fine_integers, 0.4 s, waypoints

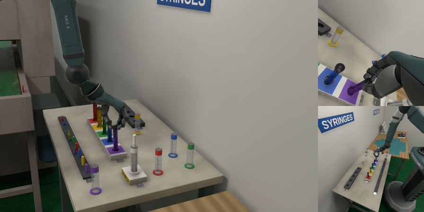R 480 -222 116, 3 -2 -100, 87 -48 4, 9, tips 15 35 124, 24 57 125, 7 61 124. Base. Camera -145 -1120 597, 64 69 -34, 74 -67 3
47975,-22167,11650,26762,15766,171,942,1507,3453,12359,2403,5692,12489,693,6098,12406,0,0,0

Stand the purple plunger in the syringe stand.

47949,-22119,11020,26783,15790,141,0,1677,5776,11464,2090,4477,11990,605,4895,11828,-2,0,5
